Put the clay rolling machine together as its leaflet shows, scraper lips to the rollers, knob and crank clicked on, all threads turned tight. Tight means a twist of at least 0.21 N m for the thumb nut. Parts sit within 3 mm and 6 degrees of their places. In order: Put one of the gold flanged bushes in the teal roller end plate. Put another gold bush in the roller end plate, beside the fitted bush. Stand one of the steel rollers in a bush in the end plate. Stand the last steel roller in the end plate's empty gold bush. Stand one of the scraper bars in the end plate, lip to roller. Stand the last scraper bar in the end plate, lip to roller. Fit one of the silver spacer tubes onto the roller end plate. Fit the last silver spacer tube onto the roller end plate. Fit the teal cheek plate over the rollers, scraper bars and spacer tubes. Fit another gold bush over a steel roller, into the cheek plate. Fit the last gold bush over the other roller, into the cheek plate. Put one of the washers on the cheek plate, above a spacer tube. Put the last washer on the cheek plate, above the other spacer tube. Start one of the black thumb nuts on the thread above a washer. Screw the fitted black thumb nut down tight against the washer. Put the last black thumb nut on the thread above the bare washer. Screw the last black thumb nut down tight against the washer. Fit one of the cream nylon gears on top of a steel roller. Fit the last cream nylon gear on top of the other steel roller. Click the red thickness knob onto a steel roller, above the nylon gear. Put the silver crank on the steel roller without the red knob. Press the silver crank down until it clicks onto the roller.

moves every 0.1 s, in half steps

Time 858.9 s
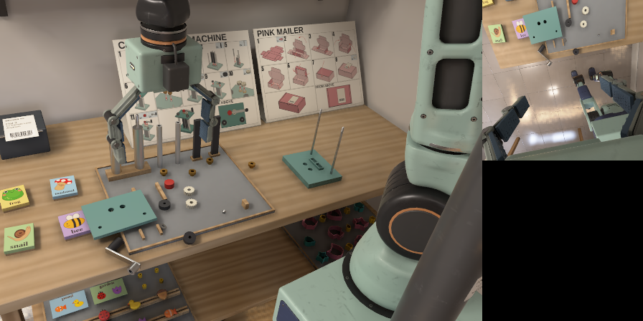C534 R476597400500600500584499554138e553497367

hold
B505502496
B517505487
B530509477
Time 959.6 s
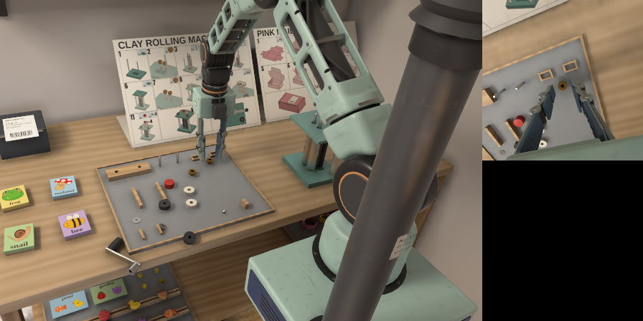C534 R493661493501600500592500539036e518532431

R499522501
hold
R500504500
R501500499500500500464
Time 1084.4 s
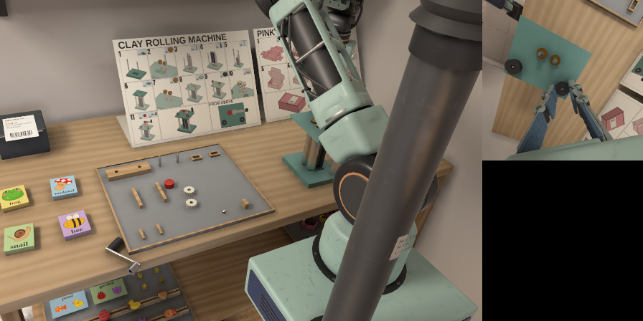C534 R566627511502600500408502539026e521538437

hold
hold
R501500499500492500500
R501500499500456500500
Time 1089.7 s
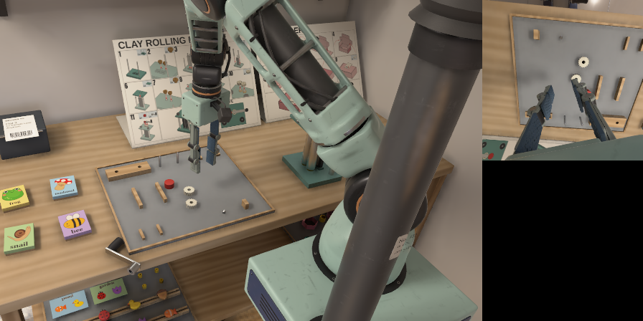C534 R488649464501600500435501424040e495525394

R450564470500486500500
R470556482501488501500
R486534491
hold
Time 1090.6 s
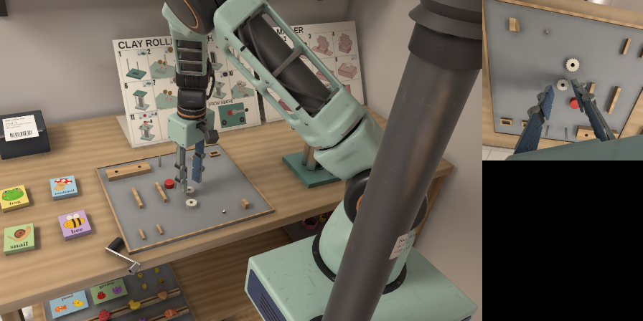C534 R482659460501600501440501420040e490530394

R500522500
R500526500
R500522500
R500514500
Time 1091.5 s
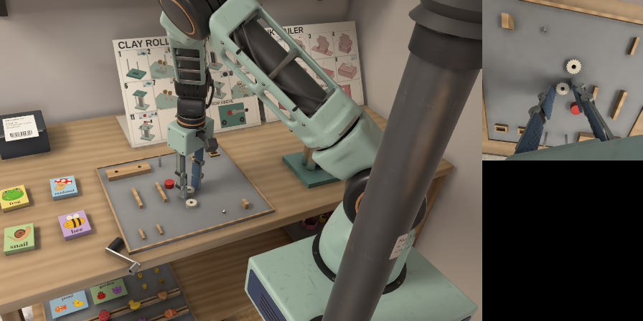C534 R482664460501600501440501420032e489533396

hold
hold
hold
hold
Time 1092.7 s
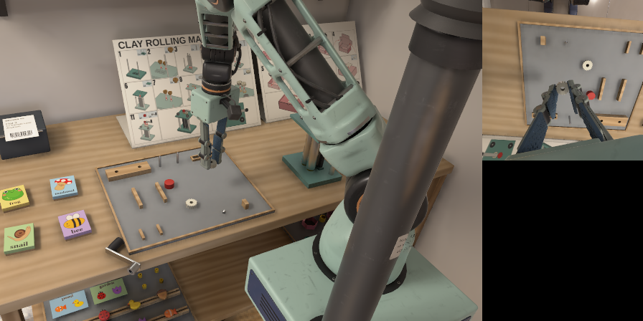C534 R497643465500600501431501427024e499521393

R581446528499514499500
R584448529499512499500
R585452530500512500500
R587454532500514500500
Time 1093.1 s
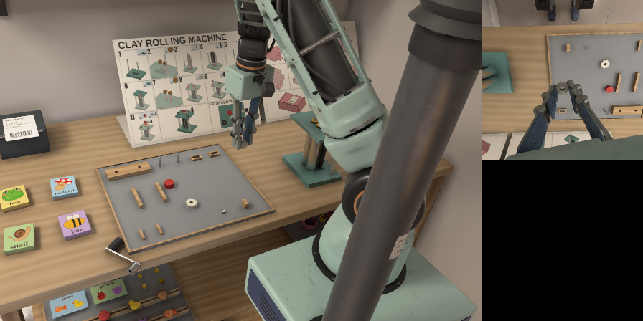C534 R515631471500600501425501434024e507515396

R588456530499514499500
R588458530500512497500
R588460533501514499500
R589464532500514500500
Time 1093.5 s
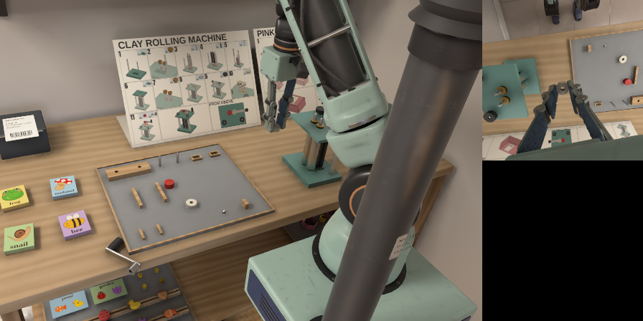C534 R534622478501600500418501443024e514513401

R591466533500514500500
R592470532500512500500
R591476530500512500500
R584486529500512497500
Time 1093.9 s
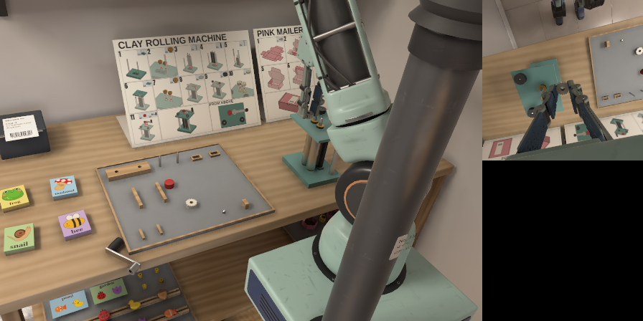C534 R554615484500600500413500451024e521513409

R571500527500510497500
R542518516501506499500
R518530508501504499500
R504522502
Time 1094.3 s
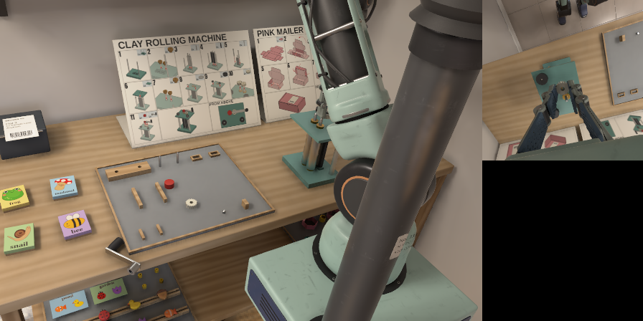C534 R565617488501600500410501456024e524516417

R500510500500500500500
hold
hold
hold
hold
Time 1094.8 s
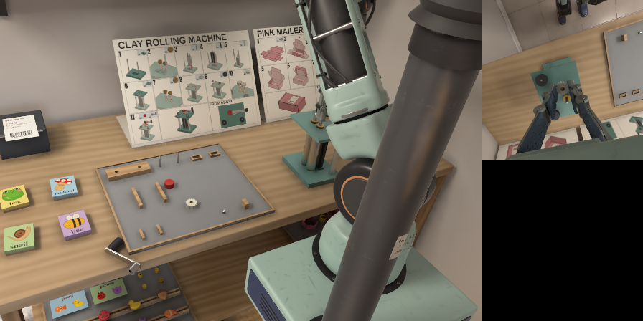C534 R565619488501600500410501456024e524517417

hold
R495500507
R491500514
R491500517
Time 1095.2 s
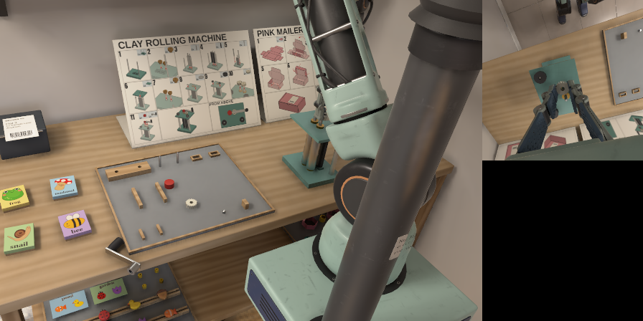C534 R564619490501600500410501456024e523517418

R492500515
R495500510
R498502504
R500504503
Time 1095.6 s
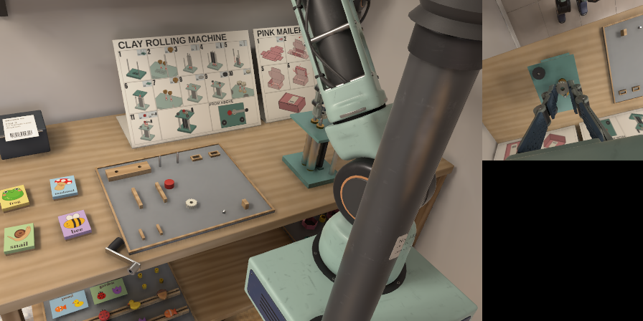C534 R563620492501600500410501456024e523518420

R500506500
R500508500e493506504
R500508500
R500510500
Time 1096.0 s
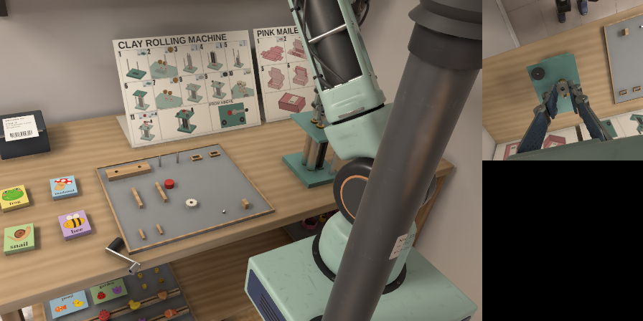C534 R563621492501600500410501456024e522519420

R500512500
R500514500
R500514500
R500514500
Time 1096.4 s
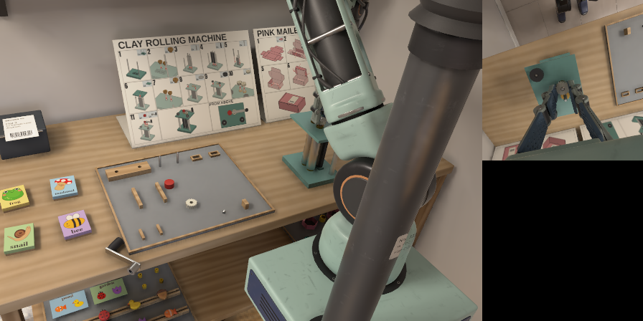C534 R563624492501600500410501456024e522520421

R500514500
hold
R500502500
hold
hold
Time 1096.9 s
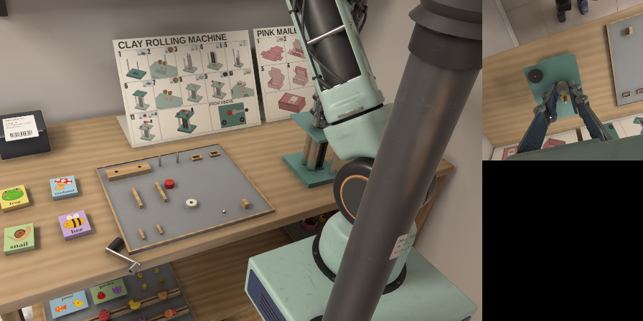C534 R563626492501600500410501456024e522521422

R500500500500500500510
R500500500500500500508
hold
hold
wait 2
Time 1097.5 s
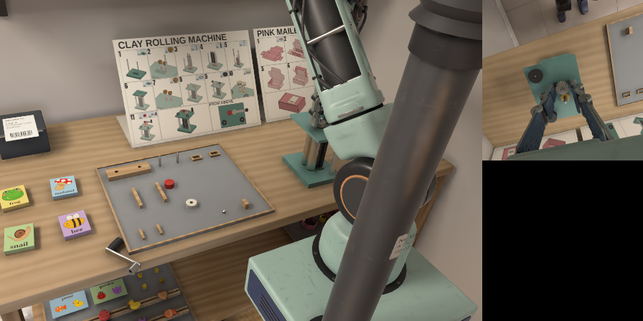C534 R563626492501600500410501456032e522521422

R500478500
R497458497500500500508
R481460488500496500500
R458476476500492500500
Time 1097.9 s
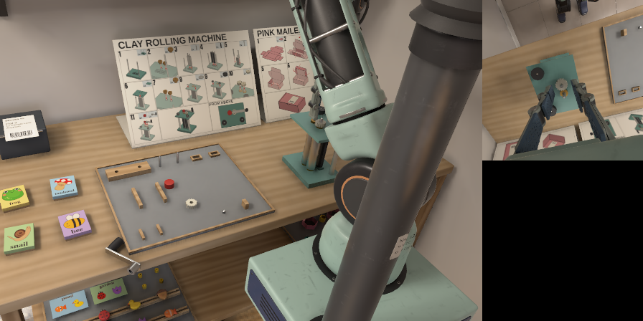C534 R561619491501600500411501455040e522518418

R436494464500490500500
R420508455500488500500
R413518450499486499500
R413522450497486500500
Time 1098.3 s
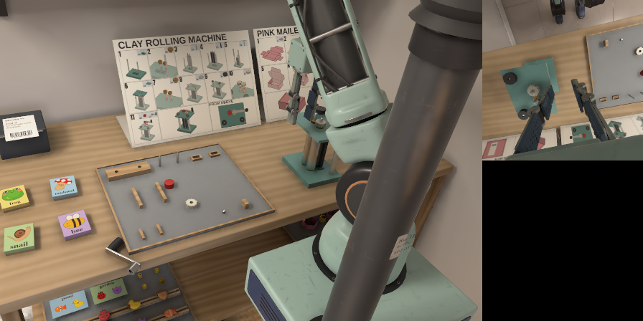C534 R545620482501600501415501447040e517514406

R413526450499486501500
R417530452500488500500e473496454
R417532452500488500500e472502458
R417534452499486501500e474504464
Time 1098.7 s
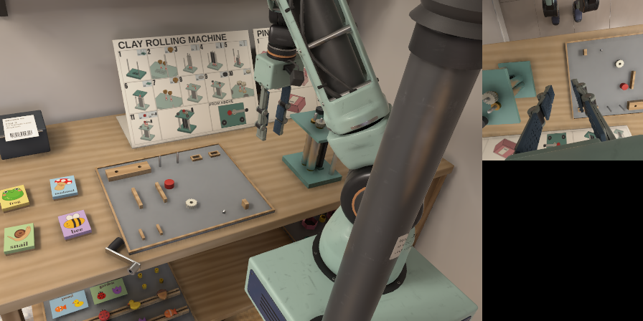C534 R526626472502600501421502439040e511513396

R418536453499486501500e477504467
R418540453499486501500
R418544453499486501500
R420546455500486500500
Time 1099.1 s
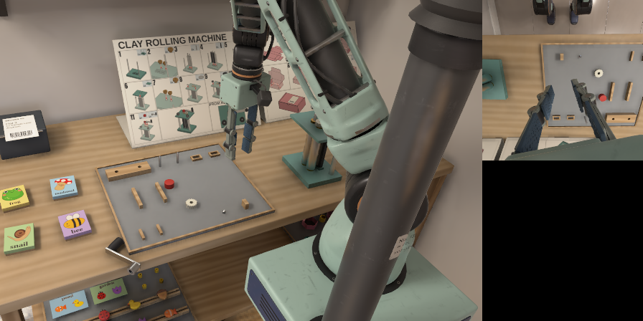C534 R508635461501600500428501431040e506514389

R422548458500488500500
R425554458500488500500
R428562461500486503500
R436566464500486503500
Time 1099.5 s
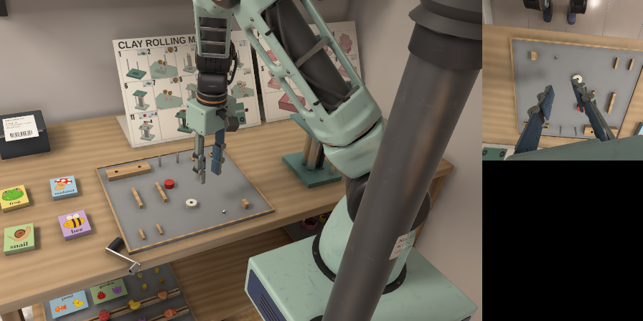C534 R492647452501600500435501424040e498520386

R456562476501490501500
R474554486501492501500
R489532494
hold
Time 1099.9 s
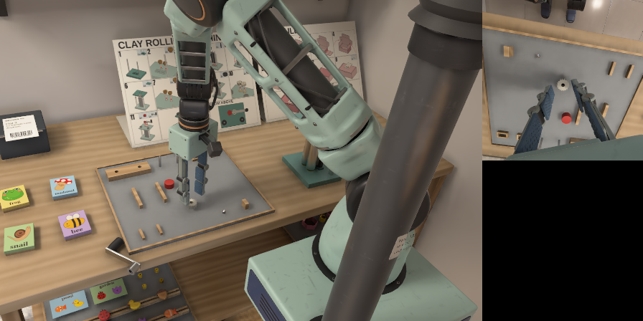C534 R485659449501600501440501420040e493525387

R501500499
hold
hold
hold
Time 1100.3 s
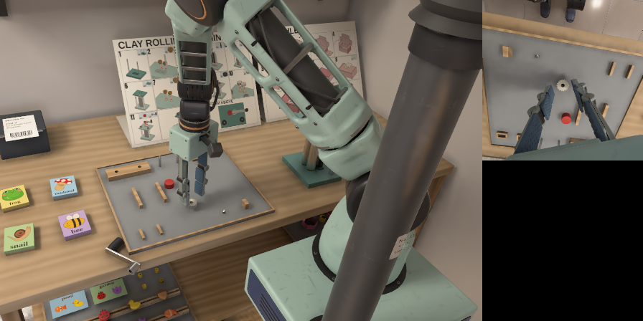C534 R485659448501600501440501420040e493525387

R500510500
R499520501
R499524501
R500522500
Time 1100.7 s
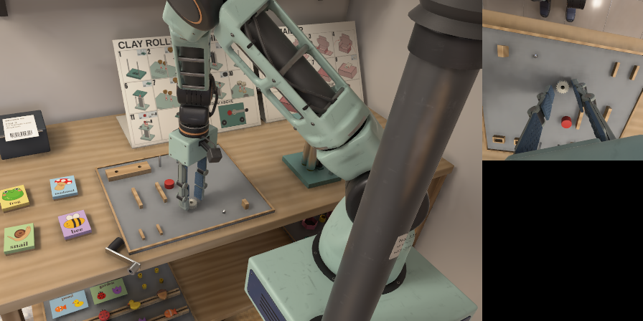C534 R485663449501600500440501420040e491527389

R501514499
hold
hold
R500498500500500500460
hold
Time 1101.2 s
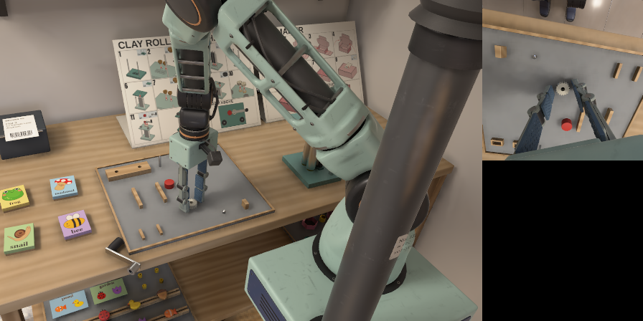C534 R485664449501600501440501420040e491528390

hold
hold
hold
hold
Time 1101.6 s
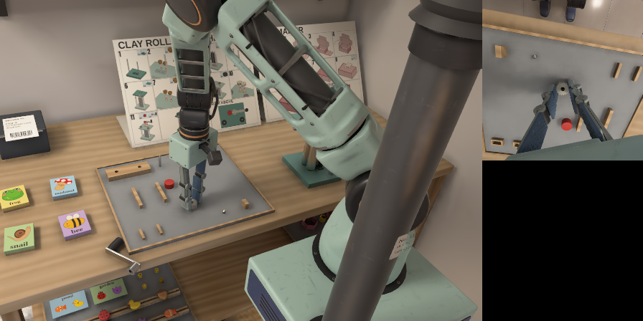C534 R485664449501600501440501420024e491528390

hold
hold
R503474503500502500500
R510448507500504500500
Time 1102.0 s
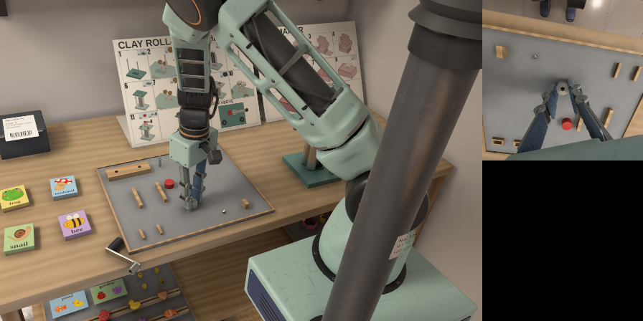C534 R485662449501600501439501421023e492527389

R529430517500508500500
R548426529499512499500
R562428538499514499500e534470501
R571436541499514499500e531474507
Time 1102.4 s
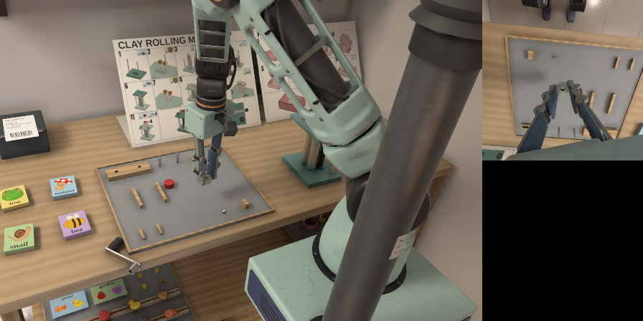C534 R495646454501600501433501426023e500519387

R573442544500512500500e532478514
R576444547500512500500
R579448547499514499500
R580452548499514499500
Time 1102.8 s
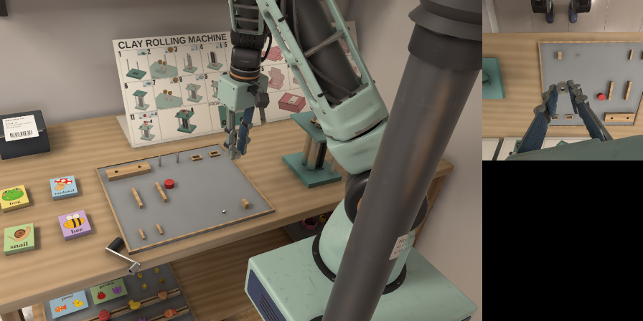C534 R511633464500600500426500433023e507514391

R579456550501512499500
R579456550501512499500
R582458550500514500500
R582460550500514500500
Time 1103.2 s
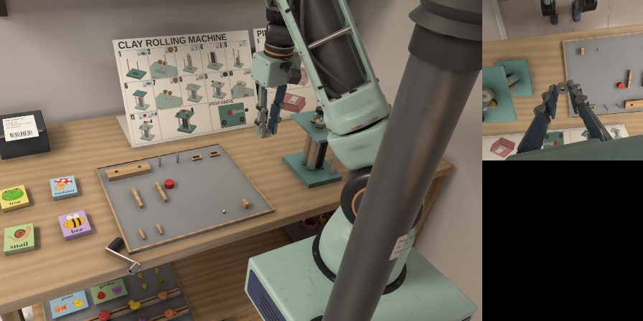C534 R529624474500600500420501441023e513513398

R584464550500514500500
R586466551500514497500
R584470553500512497500
R582476553500512500500
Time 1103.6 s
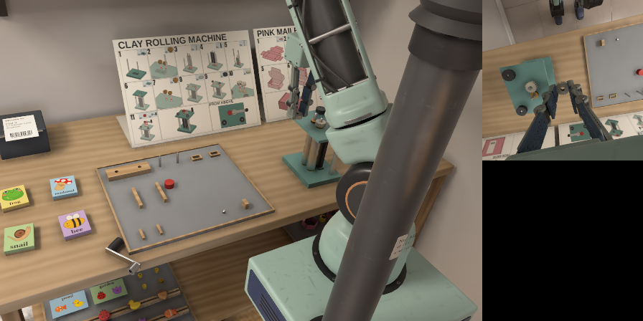C534 R547616485501600500414501449023e518514409

R576486547501512501500
R568498541503510500500
R543518526501506499500
R517530512501504499500
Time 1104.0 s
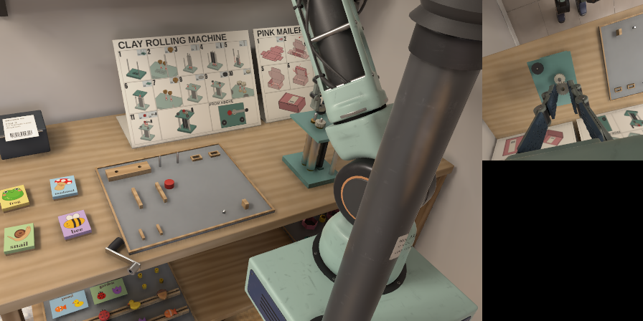C534 R561616494500600499411500455023e523518419

R504524504
hold
hold
hold
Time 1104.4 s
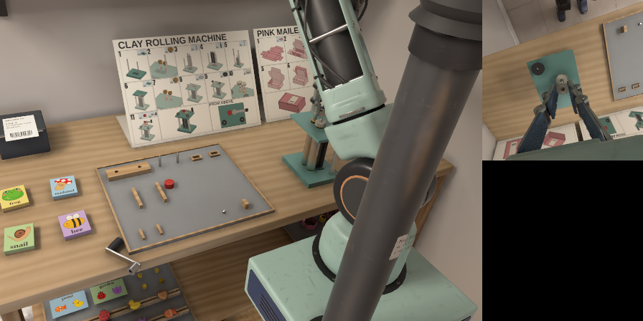C534 R562619494501600500410501456023e523519421

hold
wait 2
R492500512500510500500
R488500522500516500500
R491502519500514500500
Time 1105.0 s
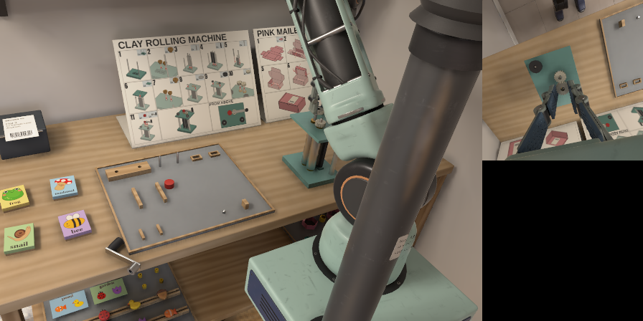C534 R561619496501600500408501462023e522521422

R495502510
R500504503
R500508500
R500510500
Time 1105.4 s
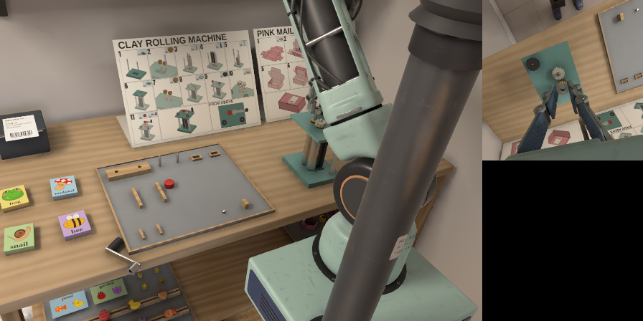C534 R560620498501600500407501464023e521522423

R500508500
R500508500
R500510500
R500514500
